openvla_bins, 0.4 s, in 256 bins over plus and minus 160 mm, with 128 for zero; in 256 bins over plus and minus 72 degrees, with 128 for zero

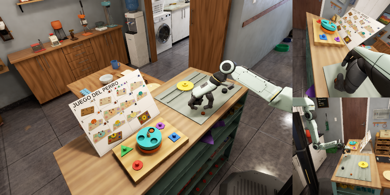R 302 66 909, 11 86 49, -99 4 14, 17, tips 22 31 128, 23 81 130, 8 53 89, -13 48 80. Base. Camera 1590, -13 -79 -59

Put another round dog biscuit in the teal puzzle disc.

148 127 140 128 128 128 37 128 128 128 128 128 128 128 128 128 128 128 128 128 128 128
